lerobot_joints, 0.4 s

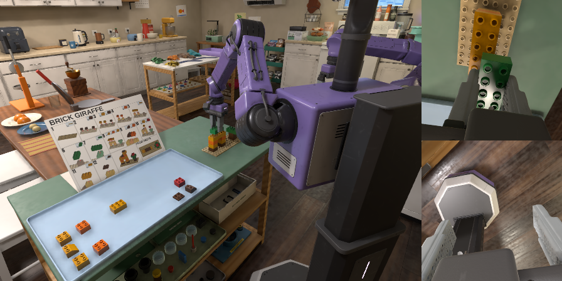R joints 155 70 51 129 79 119 -167, 355 -260 290, 0 0 -100, 0 -100 0, 94. L joints 141 -12 0 94 27 -55 -48, 534 187 127, -1 0 -100, -87 -49 1, 30. Torso joints 688. Base. Camera -465 564 618, 84 -29 -46, -34 -94 -2
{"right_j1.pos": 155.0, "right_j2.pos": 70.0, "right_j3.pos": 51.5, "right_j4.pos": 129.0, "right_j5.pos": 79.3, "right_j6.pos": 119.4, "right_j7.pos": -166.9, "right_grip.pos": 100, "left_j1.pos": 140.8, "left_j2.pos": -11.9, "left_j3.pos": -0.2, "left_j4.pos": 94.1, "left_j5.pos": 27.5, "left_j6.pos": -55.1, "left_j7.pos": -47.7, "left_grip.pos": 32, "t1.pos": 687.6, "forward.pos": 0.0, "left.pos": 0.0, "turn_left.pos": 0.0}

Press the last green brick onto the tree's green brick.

{"right_j1.pos": 155.0, "right_j2.pos": 70.0, "right_j3.pos": 51.5, "right_j4.pos": 128.9, "right_j5.pos": 79.3, "right_j6.pos": 119.4, "right_j7.pos": -167.0, "right_grip.pos": 100, "left_j1.pos": 126.9, "left_j2.pos": -13.5, "left_j3.pos": 8.4, "left_j4.pos": 68.2, "left_j5.pos": 20.2, "left_j6.pos": -67.5, "left_j7.pos": -27.1, "left_grip.pos": 22, "t1.pos": 687.6, "forward.pos": 0.1, "left.pos": -0.1, "turn_left.pos": 0.0}
